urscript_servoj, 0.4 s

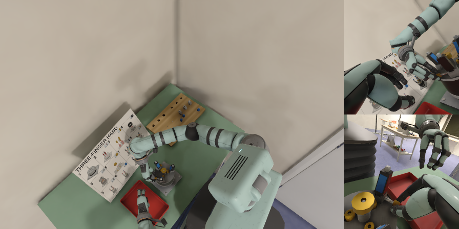R joints 69 16 -60 57 145 -111 -18, 409 19 906, -46 -19 -87, -39 92 1, 1, tips 13 30 105, 13 49 106, 6 38 54. L joints 50 77 -81 137 -21 -38 121, 390 124 957, 34 -47 -82, -71 44 -55, 24, tips 13 -21 104, 18 -58 105, 4 -58 105. Torso joints 283. Base. Camera 130 259 2086, 30 -44 -85, -84 -54 -1
servoj([1.2081, 0.2842, -1.0459, 0.9992, 2.5303, -1.9368, -0.3153]) # right
rq_move(252) # right
set_thumb([0.013, 0.030, 0.105]) # right
set_index([0.013, 0.049, 0.106]) # right
set_middle([0.006, 0.038, 0.054]) # right
servoj([0.8738, 1.3504, -1.4062, 2.3932, -0.3617, -0.6596, 2.1058]) # left
rq_move(178) # left
set_thumb([0.013, -0.021, 0.104]) # left
set_index([0.018, -0.058, 0.105]) # left
set_middle([0.004, -0.058, 0.105]) # left
set_torso([0.283])
set_base([0.000, 0.000, 0.0000])

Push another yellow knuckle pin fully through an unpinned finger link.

servoj([1.1998, 0.2947, -1.0459, 1.0245, 2.5266, -1.9297, -0.3078]) # right
rq_move(255) # right
set_thumb([0.013, 0.038, 0.103]) # right
set_index([0.014, 0.040, 0.103]) # right
servoj([0.8740, 1.3507, -1.4068, 2.3957, -0.3603, -0.6623, 2.1048]) # left
rq_move(179) # left
set_index([0.018, -0.058, 0.106]) # left
